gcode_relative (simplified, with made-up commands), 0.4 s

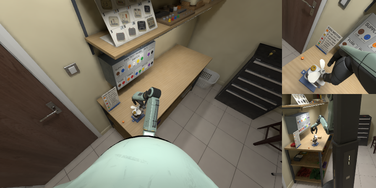R 588 74 206, 0 0 -100, 53 85 0, 17, tips 20 31 149, 20 81 150, 8 52 90, -13 48 80. Base. Head 5 52. Camera 105 6 978, 61 5 -79, 9 -100 0

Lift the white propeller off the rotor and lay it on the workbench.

G91 G1 X0.2 Y0.4 Z-28.3 A0.0 B0.0 C0.5 S16.4
